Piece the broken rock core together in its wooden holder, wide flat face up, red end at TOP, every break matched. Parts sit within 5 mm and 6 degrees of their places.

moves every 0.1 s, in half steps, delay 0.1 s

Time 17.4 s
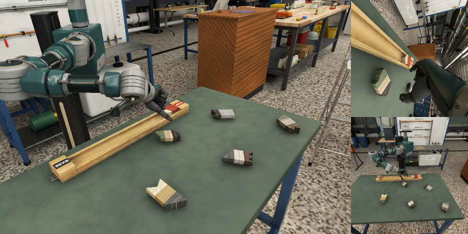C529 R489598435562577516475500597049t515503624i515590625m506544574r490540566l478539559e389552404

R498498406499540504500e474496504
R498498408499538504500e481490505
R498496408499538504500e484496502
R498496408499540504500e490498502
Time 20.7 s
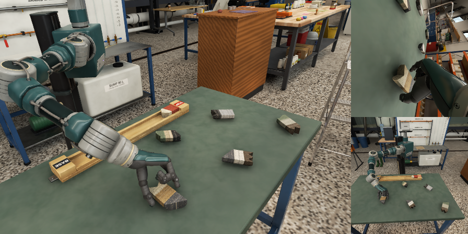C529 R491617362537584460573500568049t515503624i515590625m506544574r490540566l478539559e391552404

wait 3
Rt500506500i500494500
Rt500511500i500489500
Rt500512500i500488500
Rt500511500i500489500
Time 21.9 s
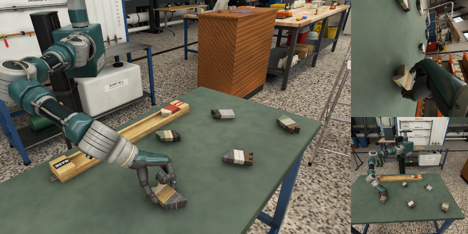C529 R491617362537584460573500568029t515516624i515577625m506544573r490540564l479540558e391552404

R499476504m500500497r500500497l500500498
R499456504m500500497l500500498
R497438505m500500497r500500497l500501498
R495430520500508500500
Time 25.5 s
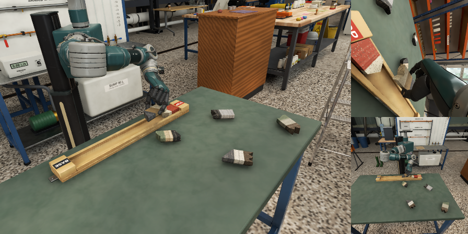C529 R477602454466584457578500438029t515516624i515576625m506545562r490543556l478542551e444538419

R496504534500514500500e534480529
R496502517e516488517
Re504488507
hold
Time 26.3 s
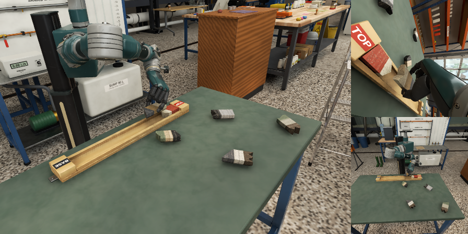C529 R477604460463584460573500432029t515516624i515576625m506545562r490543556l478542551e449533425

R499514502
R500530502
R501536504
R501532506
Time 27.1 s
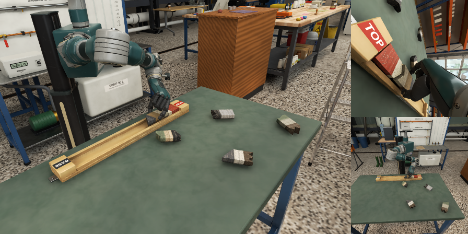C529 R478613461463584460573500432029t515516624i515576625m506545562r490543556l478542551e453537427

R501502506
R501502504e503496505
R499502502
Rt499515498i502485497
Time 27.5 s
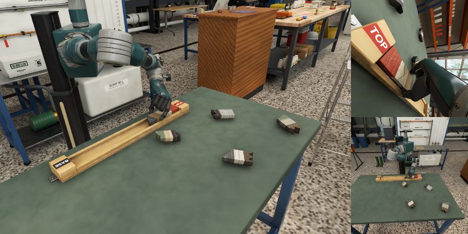C529 R479614462463584460573500432029t515516624i515576625m506545562r490543556l478542551e455537428

hold
hold
Rt500507499i501493499
R498496500t501500500i499500500
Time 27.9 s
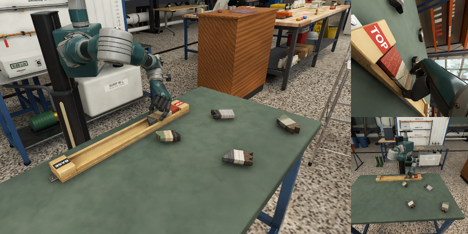C529 R479614462463584460573500432029t514516624i515576625m506545562r490543556l478542551e455537428

Rt501499500i500501500
Rt500499500i499502500
Rt500498500i500502500
Rt500498500i500503500
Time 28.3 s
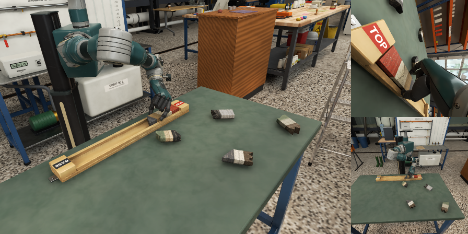C529 R479614462463584460573500432033t515514624i515578625m506545562r490543556l478542551e455537428

Rt500492500i500508500m500499504r500500503l501498502
Rt500490500i500511500m500498507r500499504l501498503
Rm500499509r500498507l501498506
Rm500499507
R497498503m500500505r500500504
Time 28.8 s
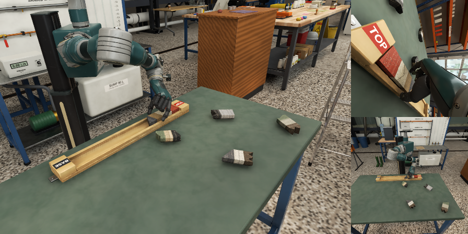C529 R479614462463584460573500432046t515505625i515589626m506543569r490541560l478540554e455537428

R497486503r500500502l500500502
R499468502m500501502r500500502l500500502
R507452494501504498500
R515444484506508492500r500500502
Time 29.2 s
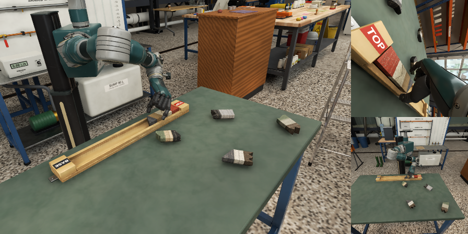C529 R479611462463584460573500432049t515503624i515590625m506543574r490541564l478539558e454536427

R526456471511516487500l501500501
R534474463515522484500
R539490458516526480500r500499500
R541494457515526478500
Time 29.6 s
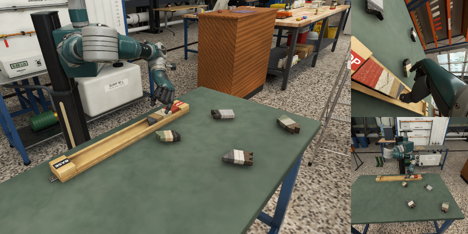C529 R484602457466589471565500424049t515503624i515590625m506544574r490541566l479539560e445534421

R539496456515526478500e463510476
R539496458513526476500
R539496458512526474500
R539496458510526475500
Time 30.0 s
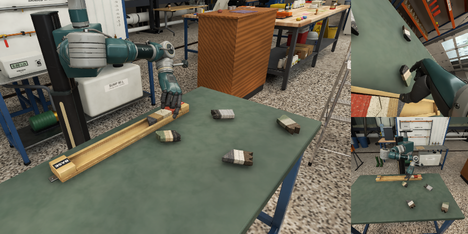C529 R494602447478597488547500412049t515503624i515590625m506544574r490540566l479539560e437537415

R537496458510526475500
R538498460508526475500
R537498458508526473500
R538496460506526474500
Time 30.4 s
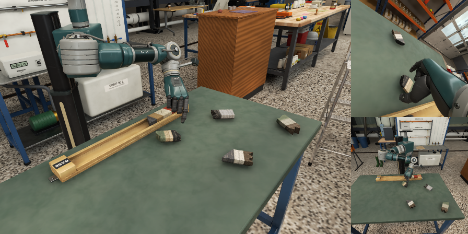C529 R502602439493600498532500405049t515503624i515590625m506544574r490540566l479539560e434540413

R538496460506526472500
R538498460504526472500
R538498460502526473500
R538498462502526473500e502498501
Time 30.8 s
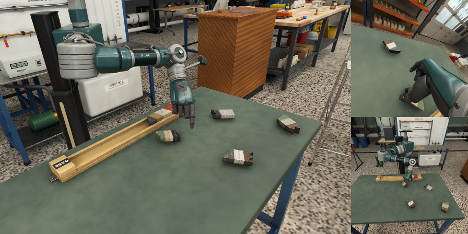C529 R511601430512599501513500401049t515503624i515590625m506544574r490540566l479539560e432542412

R538500462500526473500
R536500462499526471500
R536504462497526472500
R536504462495526472500
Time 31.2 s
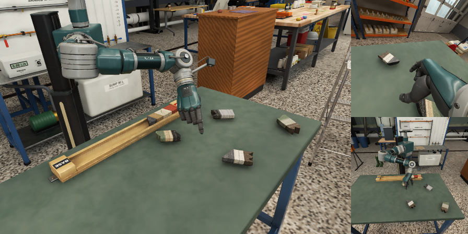C529 R521601421531595498494500400049t515503624i515590625m506544574r490540566l479539560e433542413

R535506467496524476500
R532506472495522479500
R523504478496518483500
R515502484497512486500
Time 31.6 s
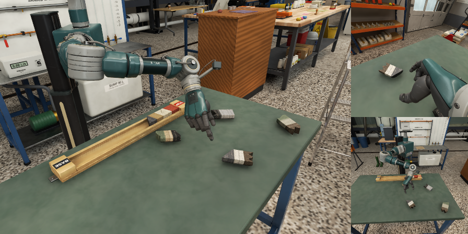C529 R530603413547587487475500403049t515503624i515590625m506544574r490540566l479539560e439544415

R508498492498506492500
hold
R499498502
Re500512498
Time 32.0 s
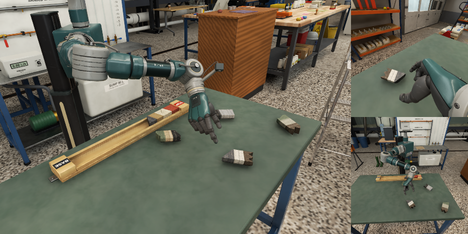C529 R532603411550585485471500404049t515503624i515590625m506544574r490540566l479539560e439544415

hold
hold
hold
R509504494
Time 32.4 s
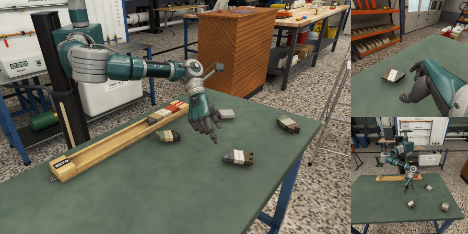C529 R532603411550585485471500404049t515503624i515590625m506544574r490540566l479539560e439546415

R520512483
R534522471
R541526465
R543526465
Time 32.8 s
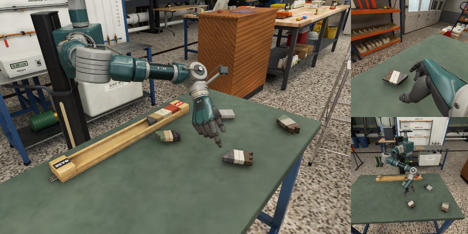C529 R536606407550585485471500404049t515503624i515590625m506544574r490540566l479539560e442546417

R538524470
R530524478
R521524485
R513524493498502499500
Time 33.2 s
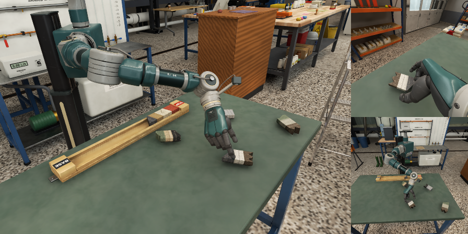C529 R545612400550585485471500404049t515503624i515590625m506544574r490540566l479539560e449550421

R505522497
R504516501
R502512501
hold
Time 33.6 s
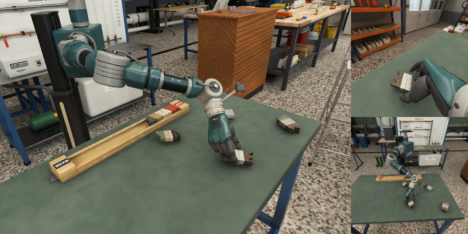C529 R547616399550585484470499405049t515503624i515590625m506544574r490540566l479539560e451552423

hold
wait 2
Rt500503500i500498500
Rt500508500i500492500
Rt500512500i500489500
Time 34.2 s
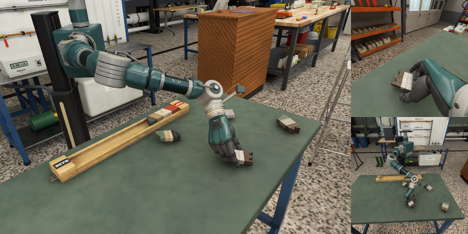C529 R547617399550585484470499405045t515506624i515587625m506544574r490540566l479539560e452552423

Rt500511500i500489500
Rt500505500i500499500
Rt500503500i501496500m500500499l500500499
Rt500507499i501491499m500500497r500501498l500500498
Rt501513498i502484498r500500497l501500497
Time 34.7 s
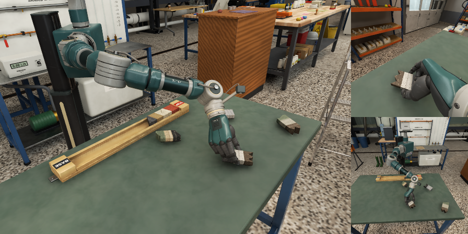C529 R547617399550585484470499405032t515515625i515580626m506544574r490540566l479539560e452552423

R498496500m500500497
R498482500t501515498i501485498m500500497r500500497l501501497
R497464503m500500497r500500497e496480499
R495440503502498500500m500500497l500500498
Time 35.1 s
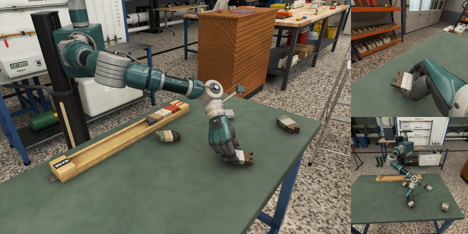C529 R547617399550585484470499405029t515516624i515576625m506544570r490540563l479539556e452552423

R493426506500494500500m500500497r500500497l500500498
R483430508500482500500
R474448512500468500500i502485497m500500497r500501497l500501498
R468470514500462500500
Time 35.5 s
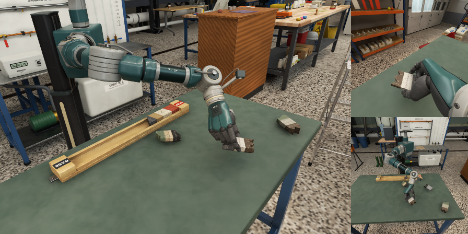C529 R546604400551585487476500403029t515516624i515576626m506544567r490540559l479540554e447546420

R467488516500460500500m500500497r500501498l500501498
R467496518500460500500
R467498518500460500500
R469496516502460500500m500501499r500501499l500501499
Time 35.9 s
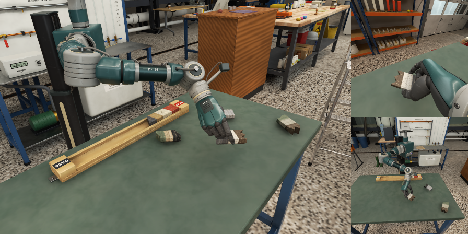C529 R540600403552585502504500400029t515516624i515576625m506544564r490541557l478541552e432547411

R469498516502460500500
R467498516500460500500
R467498516500460500500t502515498r499502499
R469496516500460500500
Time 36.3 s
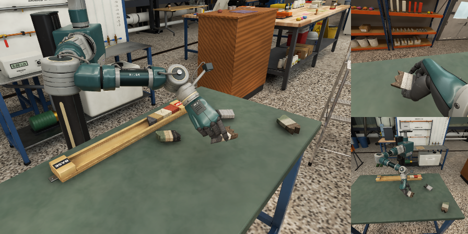C529 R533600407550585517532500405029t515516624i515576625m506545563r490542556l478542551e420550407

R469496516502460500500
R469496518502460500500
R469496518500460498500
R471498517500460498500
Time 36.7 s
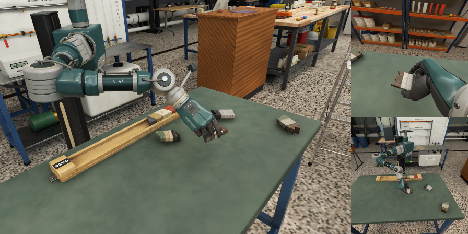C529 R527600410543585531558500419029t515516625i515576625m506545563r490543555l478542551e409553404

R469498518500460500500
R469498516500460500500
R469498518500458500500
R471498517500458500500
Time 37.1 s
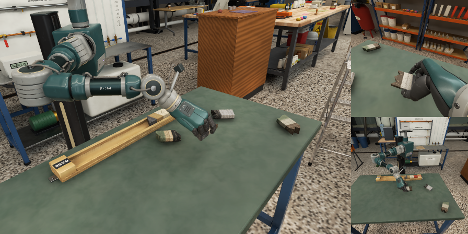C529 R521600414533585542579500439029t515516625i515576625m506545563r490543555l478542551e402556404

R472496519500460500500
R470498520500460500500
R470498520500458500500
R470498520500458500500
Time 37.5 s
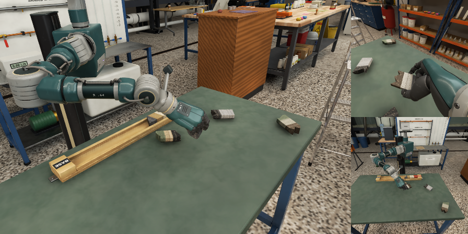C529 R515600418520585549593500464029t515516625i515576625m506545563r490543555l478542551e399556404

R470496520500460500500
R470496520500460500500
R470496520500460500500
R472498521500458500500
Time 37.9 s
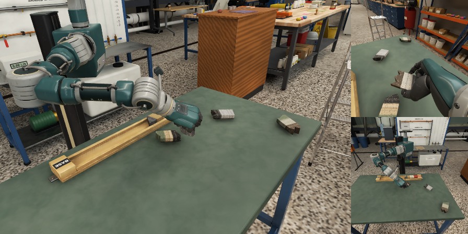C529 R507600422503585553600499496029t515516625i515576625m506545563r490543555l478542551e400556404

R472498521500458502500
R470498520500460502500
R470496520500460500500
R470496522500460500500
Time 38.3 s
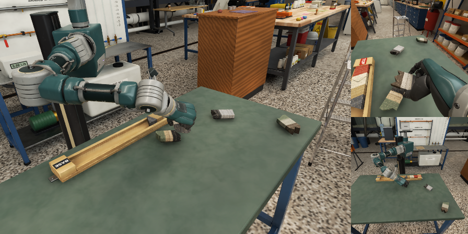C529 R502600425488585552598500522029t515516625i515576625m506545563r490543555l478542551e403555404

R472496521500460500500
R470498522500460500500
R470498522500460500500
R470496522500460500500
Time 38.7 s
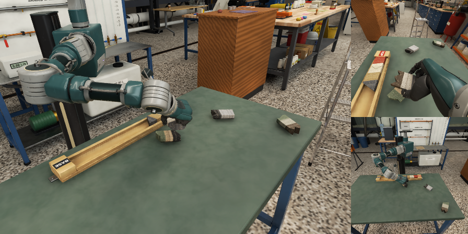C529 R496600429474585546587500549029t515516625i515576625m506545563r490543555l478542551e407554404

R470498522500460500500
R470498522500460502500
R471498524500460502500
R471496524500460500500
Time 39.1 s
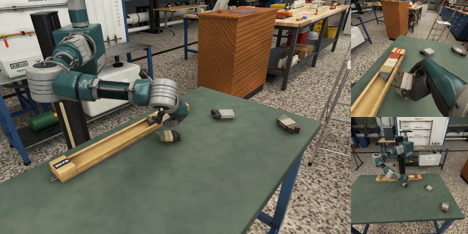C529 R489600433462585537569500572029t515516625i515576625m506545563r490543555l478542551e412553405

R469496524500460500500
R468498522500460500500
R470498522500460500500
R470498522500460502500
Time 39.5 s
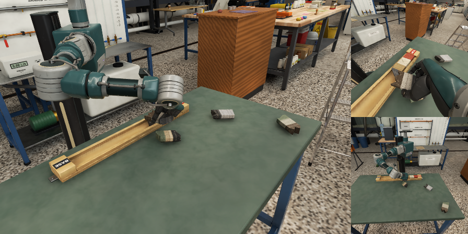C529 R483600437453585524546500589029t515516625i515576625m506545563r490543555l478542551e416553406

R469496524500460502500
R469496524500460500500
R469498524500460500500
R469498524500460500500
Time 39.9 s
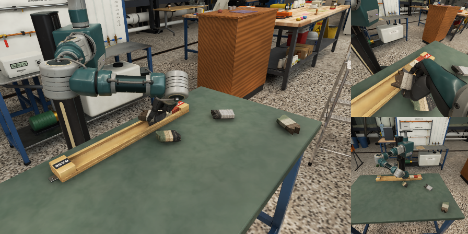C529 R477600440448585510518500598029t515516625i515576625m506545563r490543555l478542551e420552407

R467498525500460500500
R466498523500460500500
R466498523500460500500
R469498524500460500500
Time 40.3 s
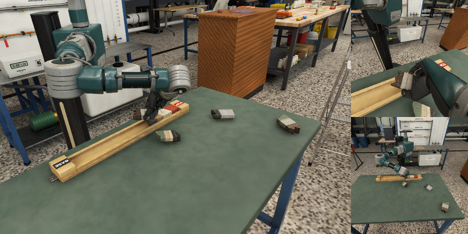C529 R470600444448585494489500599029t515516625i515576625m506545563r490543555l478542551e423552408

R469498524500460502500
R466498523500462502500
R466500523500462500500e514468509
R466500523500460500500e519454510
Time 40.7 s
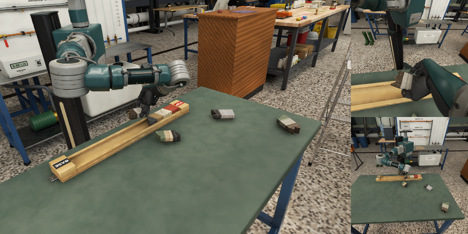C529 R463601449452585478458500591029t515516625i515576625m506545563r490543555l478542551e426550409

R466498523500460500500e516470508
R470500522500466500500e512494505
R473498517500470500500e509498504
R479498513500476500500e507498502
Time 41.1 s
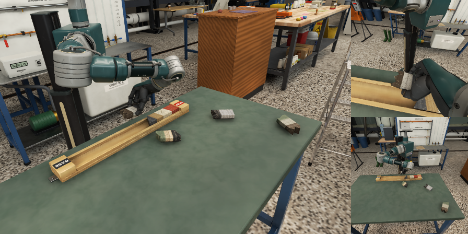C529 R458601452459585466437500578029t515516625i515576625m506545563r490543555l478542551e429546410

R484498512500484500500e505498503
Re502498501
hold
R498498500500500500500
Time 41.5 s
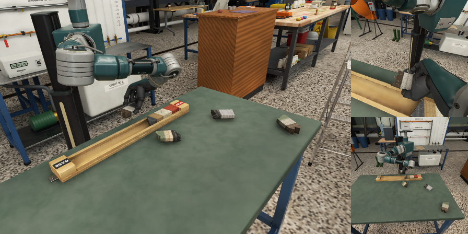C529 R455601454464585462428500569029t515516625i515576625m506545563r490543555l478542551e430546411

hold
R497498503
hold
hold
hold
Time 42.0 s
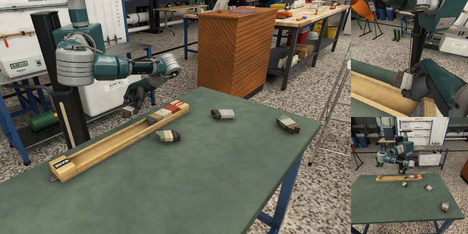C529 R455601454463585462428500569029t515516625i515576625m506545563r490543555l478542551e430545411

R508508492
R520520481
R530528472
R534532469499500502500
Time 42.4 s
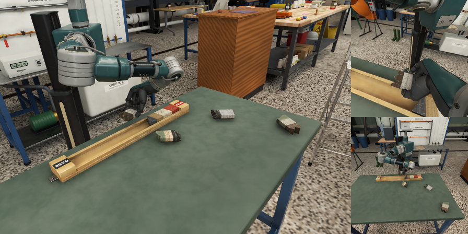C529 R459605450463585462428500569029t515516625i515576625m506545563r490543555l478542551e432546411

R527532477
R518532488
R510526500500498498500
R506520507
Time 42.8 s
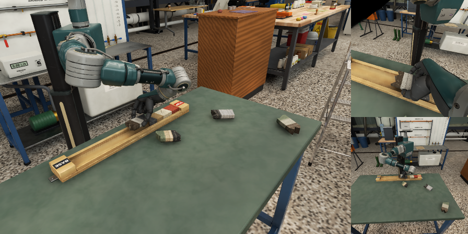C529 R463612446462584461428499569029t515516625i515576625m506545563r490543555l478542551e436548413

R504512509
R504506509
R504502507t503516498i501486498
R501502504
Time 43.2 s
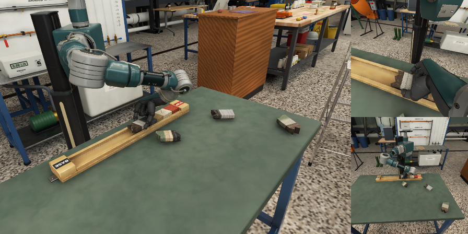C529 R464614447463584461427500569029t516516625i515576625m506545563r490543555l478542551e438548414

R499502502t500515498
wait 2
Rt500507499i501493499
Rt500501500i500500501
R498500500t500499500i500501500
Rt500499500i500502500
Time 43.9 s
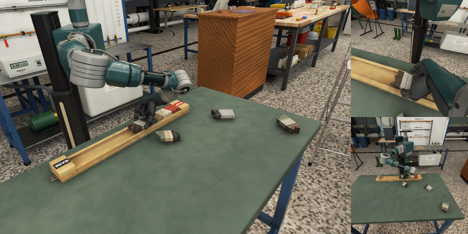C529 R465614448463584461427500569031t517515625i515576626m506545563r490543555l478542551e438548414

Rt500499500i500503500
Rt500497500i500503500
Rt499492500i500509500m500499504r500498504l500498503
R497494503t498486499i499516499m500499506l500499503
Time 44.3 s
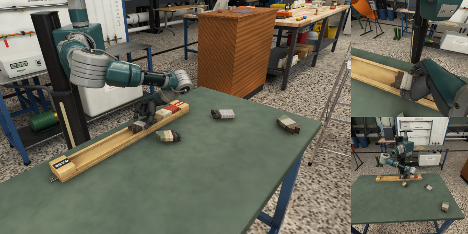C529 R465614447463584461427500569034t517513625i515579626m506545563r490543556l478542551e438548414

R497486503t498487499i500516499m500500506r500498507l501498506
R499484502t499495499i500507499m500500506r500500504l501500504
R499488502t499501500i500499500m500500506r500500503
R498492500r500500502l500500502
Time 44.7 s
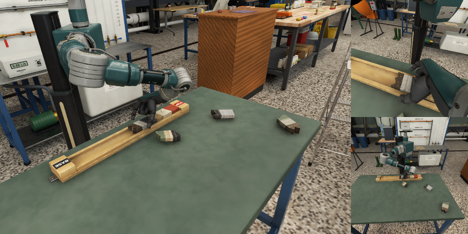C529 R465612448463584461427500569053t515501624i515594625m506544570r490541562l478540556e437548414

R498496500i500497500r500500502
Rr500500502
Ri500499500r500500502l501500501
Re502492501
R497490503r500499501
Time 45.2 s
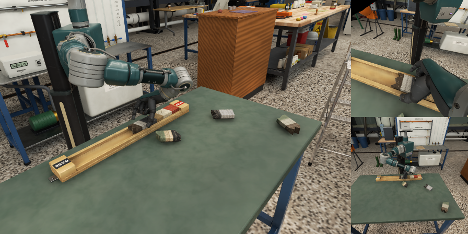C529 R465611447463584461427500569049t515503624i515590625m506544574r490541565l478540558e437547414

R499474502l500499501e500474500
R499460502e500458500
R499448502e500448500
R497444503e498450499
